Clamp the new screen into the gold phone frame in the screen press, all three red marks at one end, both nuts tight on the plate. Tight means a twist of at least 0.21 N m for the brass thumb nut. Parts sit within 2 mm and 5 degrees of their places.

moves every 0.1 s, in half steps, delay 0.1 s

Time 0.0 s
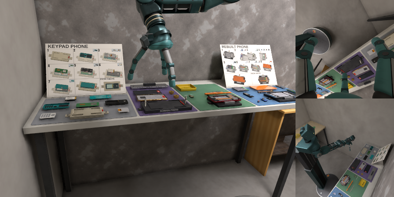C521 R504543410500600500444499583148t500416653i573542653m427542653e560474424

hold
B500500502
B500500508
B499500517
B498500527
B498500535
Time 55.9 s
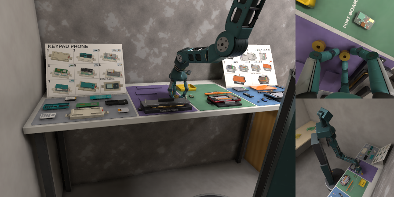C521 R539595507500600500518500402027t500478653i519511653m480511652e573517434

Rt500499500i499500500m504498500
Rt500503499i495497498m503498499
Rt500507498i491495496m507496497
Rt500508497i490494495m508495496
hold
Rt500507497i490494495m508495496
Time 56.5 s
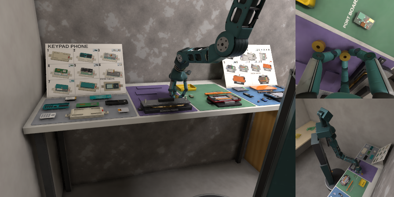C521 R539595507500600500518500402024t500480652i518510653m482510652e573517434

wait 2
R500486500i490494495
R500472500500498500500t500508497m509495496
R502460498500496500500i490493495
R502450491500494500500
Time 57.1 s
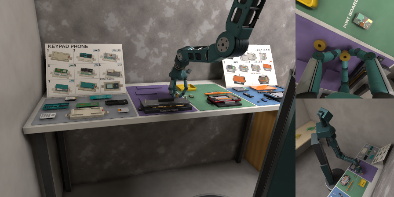C521 R539592507500600500519500402024t500480652i518510653m482510652e573518433

R505436476500490500500
R511428457500486500500
R518442431500486500500
R522464413498486500500
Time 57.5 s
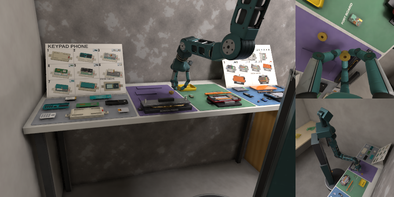C521 R541578500500600501527501404024t500480652i518510653m482510652e579519423

R521482418498488500500
R518490431500490500500
R515496444500492498500
R511498457498492498500
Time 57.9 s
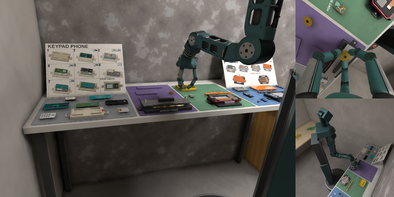C521 R545574485500600501534501406024t500480652i518510653m482510652e585519412

R507500476498496500500
hold
hold
hold
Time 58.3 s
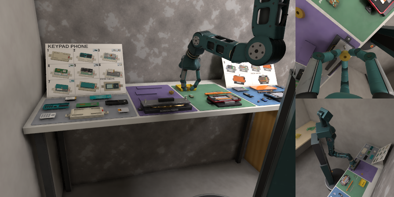C521 R547574479500600500537500407024t500480652i518510653m482510652e589519407

R500518500
R500534502
R500534502
R498526500
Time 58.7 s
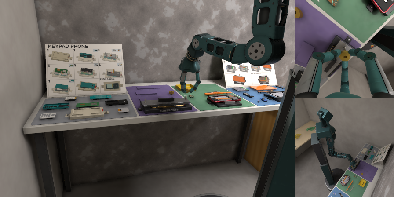C521 R547578479500600500537500407024t500480652i518510653m482510652e588519407

R500520500
R500516500
R500510500
hold
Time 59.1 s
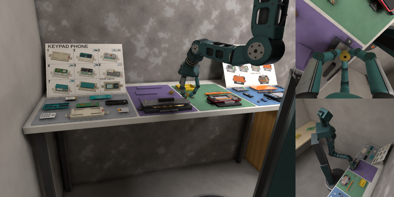C521 R547582479500600500537500407024t500480652i518510653m482510652e588519407

hold
hold
R500506500
R500514500i490493495m509495495
R500514500i490493495
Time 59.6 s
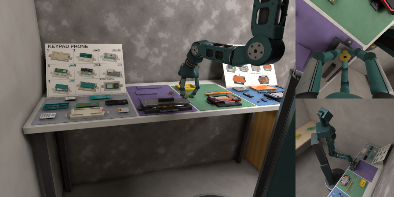C521 R547584479500600500537500407024t500480652i518510653m482510652e588519407

R500508500500504500500i490493495
R500504500500524500500i490493495
R500502500500548500500i490493495
R500502500500562500500i490493495m509495496
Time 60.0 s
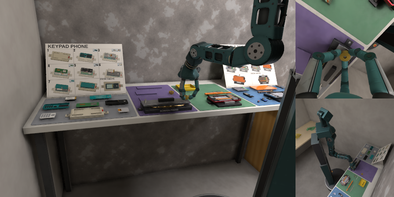C521 R547585479500600500520500402024t500480652i518510653m482510652e588519408

R500502500500566498500i490493495
R500502500500574498500i490493495
R500502500500576500500i491493495
R500502500500552500500i491493495
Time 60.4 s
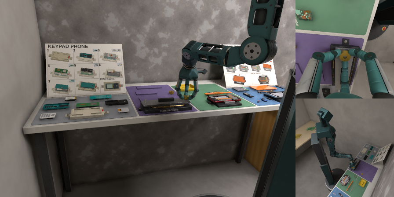C521 R547585479500600500475500403024t500480652i517510653m482510652e586519412

Ri491493495
Ri491493496
Ri491493496
Rt500506498i493494497m507496497
Rt500502499i497498499m502499499
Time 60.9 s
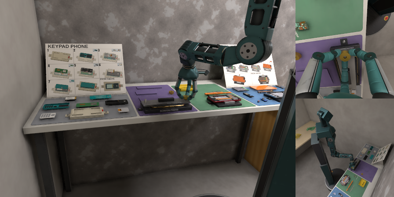C521 R547585479500600500461500408026t500479653i519511653m481511652e584520415

Rt500499500i501500500m499500500
Rt500499500m499501500
Rt500498500i502501500m499501500
Rt500498500i502501500m498501500
Rt500494500i505503500m495503500
Rt500492500i507504500m493504500
Rm495503501
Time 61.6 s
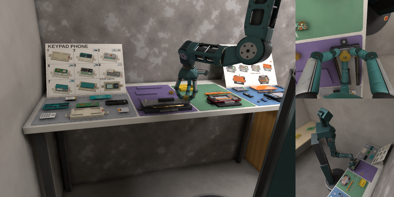C521 R547586479500600500461500408034t500474653i522513653m478513652e584520415

Ri503502500
Rm499501500
hold
R502500498500498500500
R510498478500484500500
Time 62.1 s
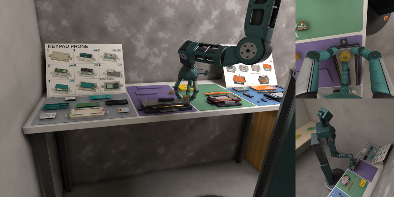C521 R547586479500600500461500408044t500470653i526515653m474515652e584520415

R519498455500470500500
R517498447500462502500
R508500451500460502500
R491502457500460500500t500504499
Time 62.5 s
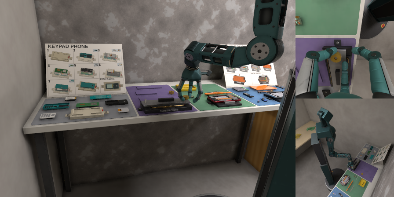C521 R550585471500600500482500402047t500465654i526515653m474515652e594518405

R473502469498462500500t500505499
R456500497498472502500t500504499
R454500524500484502500t500501500
R468500544t500498500
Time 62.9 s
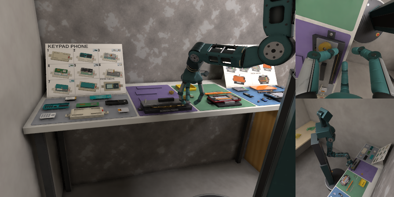C521 R545585466500600500504500400041t500474651i526515653m474515652e594518406

R492500551t500495501
R518500545t500493502
R535502531t500493502
R547502508t500495501
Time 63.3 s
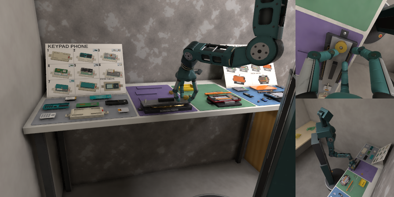C521 R544585475500600500507500400044t500470652i526515653m474515652e590519408

R546500486
R532500467t500501500
R511500455t500503500
R485500456t500504500
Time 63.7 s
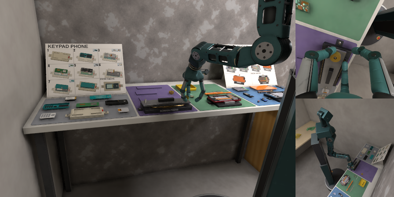C521 R552586473500600500506500400047t500465653i526515653m474515652e593518403

R464502465t500506499
R445500491t500505499
R445500522
R464500542
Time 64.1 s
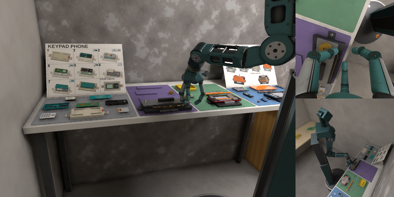C521 R548586466500600501506501400042t500473652i526515653m474515652e596517404

R489502552t500495501
R516502546t500493502
R535500531t500492502
R549500508t500494501
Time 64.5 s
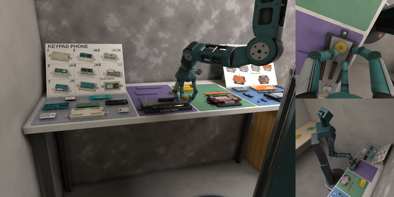C521 R544586475500600500507500400044t500470652i526515653m474515652e590519408

R546500486
R530500467t500502500
R511500457
R486500456t500505499
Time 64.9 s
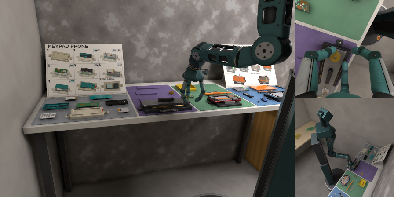C521 R552586472500600500506500400048t500464654i526515653m474515652e594517402

R464502465t500507498
R445500493t500506498
R445500522
R464500542t500499501
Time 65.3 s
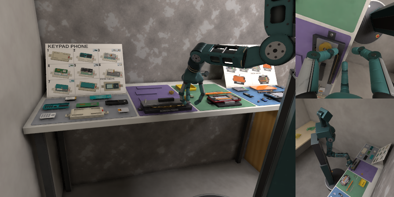C521 R546586466500600500506500400041t500474651i526515653m474515652e594518406

R488500550t500496502
R516500546t500493503
R536502533t500492503
R549502510t500493502
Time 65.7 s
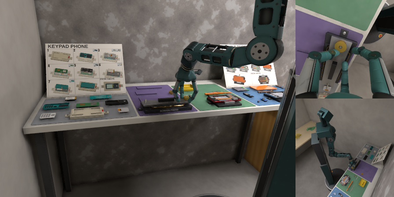C521 R543586474499600500507500400041t500474651i526515653m474515652e590519409

R546500486t500498500
R534500466
R513500456t500503499
R486502454t500505499
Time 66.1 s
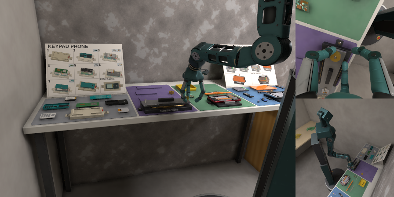C521 R552586472500600500506500400048t500463654i526515653m474515652e594517402

R463500463t500507498
R445500493t500506498
R448500523
R468502542
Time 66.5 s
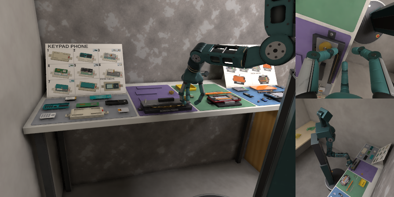C521 R546586466500600500506500400041t500474651i526515653m474515652e594518406

R490500549t500496502
R515500544t500493503
R534500534t500492503
R532502518t500493502
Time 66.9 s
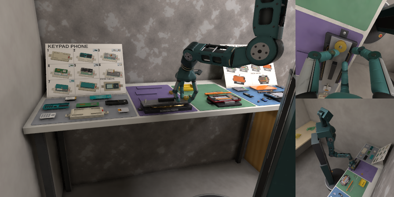C521 R543586474499600500506500400041t500474651i526515653m474515652e590519409

R517500504
hold
Rt500501500
Rt500502500
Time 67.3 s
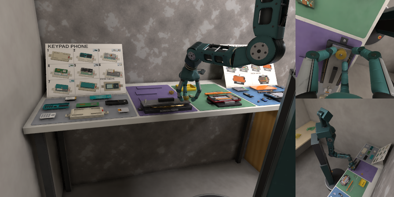C521 R547586476500600500506500400046t500467653i526515653m474515652e590519408

hold
R498500502t500503499
Rt500503499
R498500500
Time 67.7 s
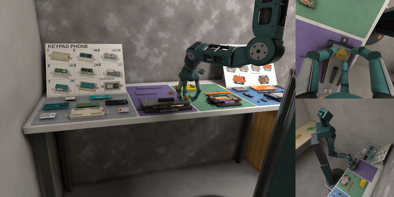C521 R547586477500600500506500400045t500468653i526515653m474515652e590519408

Rt500503499
hold
hold
R516500490t500503499
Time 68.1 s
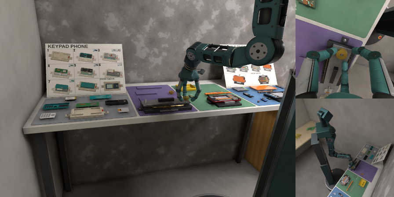C521 R547586477500600500506500400045t500469653i526515653m474515652e589519408

R531500481
R529502465
R516502452t500505498
R491502449t500507498
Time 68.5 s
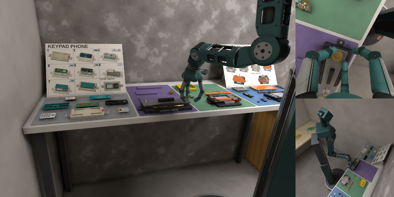C521 R551586474500600501506501400047t500466653i526515653m474515652e592518404

R464502457t500510497
R444500487t500506499
R449502519
R470502539t500497501
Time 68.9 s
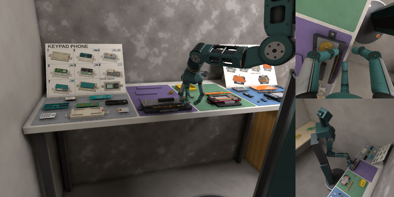C521 R546586466500600501506501400042t500474651i526515653m474515652e596518405

R495500546t500496501
R521498541t500494502
R535500529t500495502
R527500523t500497501
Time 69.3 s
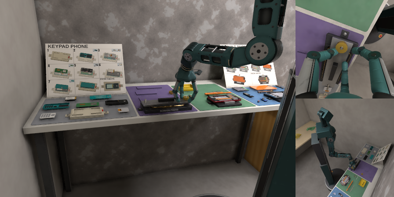C521 R544586476500600500506500400044t500470653i526515653m474515652e589519409

R512502520
R501500516t500501499
hold
hold
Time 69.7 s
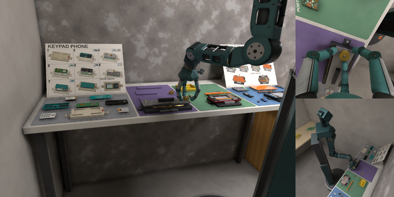C521 R547586479500600500506500400045t500468653i526515653m474515652e588519410

hold
hold
hold
R500500498
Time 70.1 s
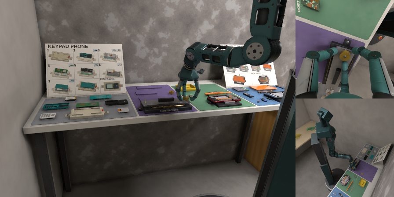C521 R547586479500600500506500400044t500469652i526515653m474515652e588519410

hold
hold
hold
R518500480
R533498462
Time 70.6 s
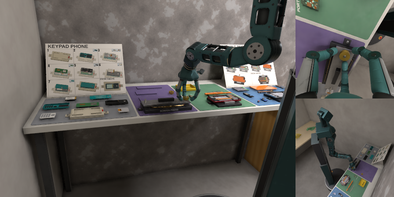C521 R547586479500600500506500400044t500469652i526515653m474515652e588519409

R529500453
R514500450t500503500
R488502452t500506499
R463502461t500507499
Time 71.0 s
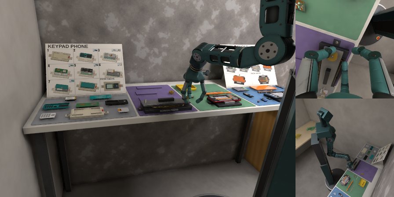C521 R552586471500600501506501400047t500465653i526515653m474515652e594517402

R447500491
R447500520t500501500
R462500524t500499500
R480502521t500497500
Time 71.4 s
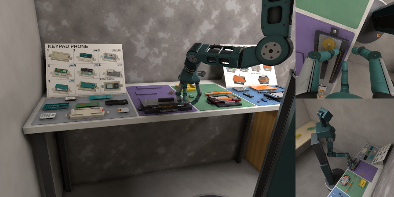C521 R544586467500600501506501400042t500473652i526515653m474515652e594518407

R496500528t500498500
R511498541
R526498544
R535500538
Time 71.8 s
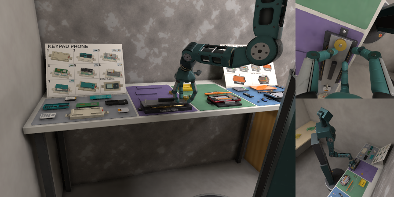C521 R542586474500600500506500400044t500470652i526515653m474515652e589519410

R525500521
R512500508
R502500500
hold
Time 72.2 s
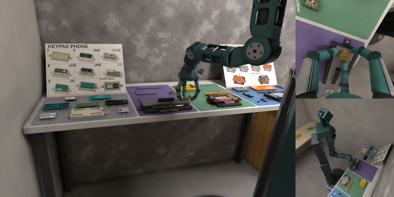C521 R547586479500600500506500400044t500470652i526515653m474515652e588519409

R500498498
R498480502
R496464511500498500500
R492466530500496500500
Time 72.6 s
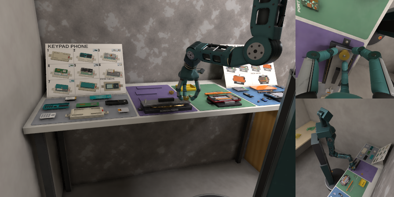C521 R547583479500600500506500400044t500470652i526515653m474515652e588519410

R487478552500494500500
R479488574500492500500
R476494589500490500500
R475498595500490500500
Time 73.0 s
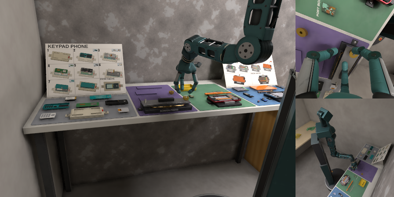C521 R543579492500600500511500401044t500470652i526515653m474515652e580519421

R474500598500490500500
R475502593500490500500
R478502587502490500500
R481506572502492500500
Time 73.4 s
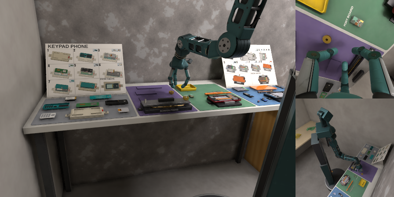C521 R538580512500600499519499402044t500470652i526515653m474515652e571516438

R485512556500494502500
R490522539500494502500
R495526524
R498518511502498500500
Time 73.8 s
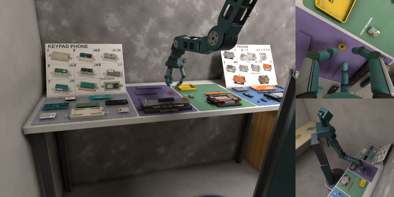C521 R535583523500600499524499403044t500470652i526515653m474515652e567512448

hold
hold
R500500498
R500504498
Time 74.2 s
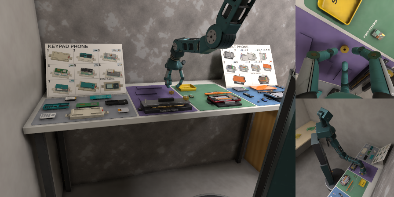C521 R535585524500600500524500403044t500470652i526515653m474515652e567512448

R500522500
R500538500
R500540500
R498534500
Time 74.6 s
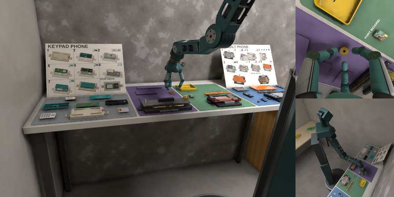C521 R535590524500600500524500403044t500470652i526515653m474515652e566511450

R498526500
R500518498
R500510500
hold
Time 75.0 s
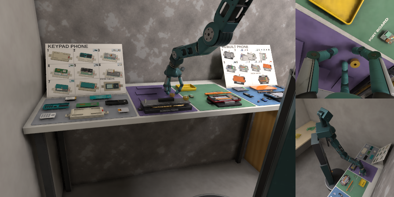C521 R535595523500600500524500403044t500470652i526515653m474515652e565510452

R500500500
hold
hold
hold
